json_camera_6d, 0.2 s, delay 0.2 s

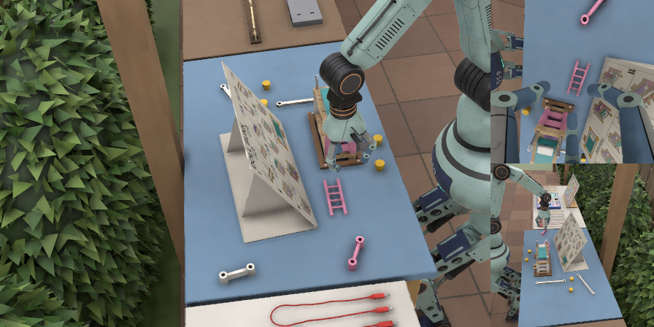R 241 -14 1363, 15 68 71, -97 -3 24, 57, tips 0 -44 147, 29 17 147, -29 16 147. Base. Camera 1164, -10 -70 -71
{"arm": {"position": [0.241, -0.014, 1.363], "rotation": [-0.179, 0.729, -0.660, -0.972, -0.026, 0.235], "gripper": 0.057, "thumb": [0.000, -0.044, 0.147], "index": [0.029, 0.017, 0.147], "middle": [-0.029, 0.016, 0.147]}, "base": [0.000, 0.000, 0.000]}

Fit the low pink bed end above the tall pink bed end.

{"arm": {"position": [0.247, 0.072, 1.309], "rotation": [-0.281, 0.708, -0.648, -0.946, -0.091, 0.311], "gripper": 0.037, "thumb": [0.000, -0.030, 0.147], "index": [0.022, 0.013, 0.147], "middle": [-0.023, 0.013, 0.147]}, "base": [0.000, 0.000, 0.000]}
